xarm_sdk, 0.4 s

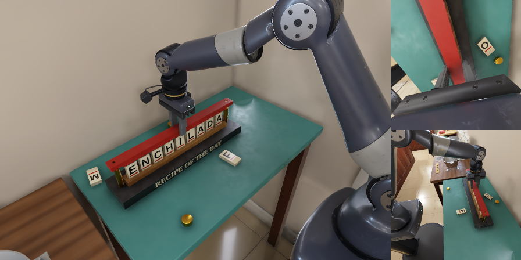R 596 123 126, 0 0 -100, 100 -2 0, 32. Camera 83 506 626, 59 -52 -62, -68 -73 -3
arm.set_servo_cartesian([596.2, 123.0, 126.1, 179.7, 0.0, 88.6])
arm.set_gripper_position(244)

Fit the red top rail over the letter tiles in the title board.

arm.set_servo_cartesian([594.2, 122.5, 124.0, 179.7, 0.0, 88.4])
arm.set_gripper_position(114)
